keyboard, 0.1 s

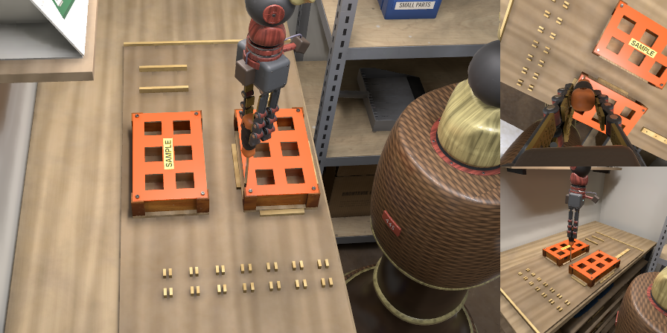R 59 949 925, -4 100 -5, -59 2 81, 31. Base. Camera 1208, 4 75 66, 100 -5 0

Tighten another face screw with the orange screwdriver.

> r1 w1 q11 x16
